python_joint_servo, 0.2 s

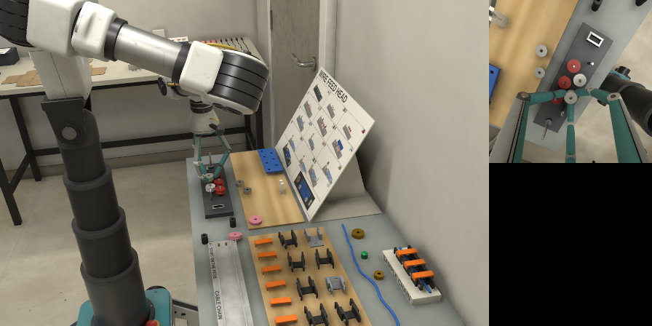R joints 71 19 -115 125 56 -77 -64, 316 46 47, 0 0 -100, -100 3 0, 21, tips 0 -16 198, 15 8 199, -15 9 199. Torso joints 485. Camera 279 -1098 715, 11 87 -49, 99 -15 -5
arm.servo_j([1.235, 0.339, -2.013, 2.186, 0.971, -1.340, -1.115])
arm.gripper.move(0.021)
arm.move_thumb(0.000, -0.016, 0.198)
arm.move_index(0.015, 0.008, 0.199)
arm.move_middle(-0.015, 0.009, 0.199)
torso.move(0.485)

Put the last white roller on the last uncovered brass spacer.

arm.servo_j([1.225, 0.336, -2.020, 2.176, 0.960, -1.335, -1.116])
arm.gripper.move(0.006)
arm.move_thumb(0.000, -0.004, 0.195)
arm.move_index(-0.001, -0.002, 0.192)
arm.move_middle(0.001, -0.001, 0.193)
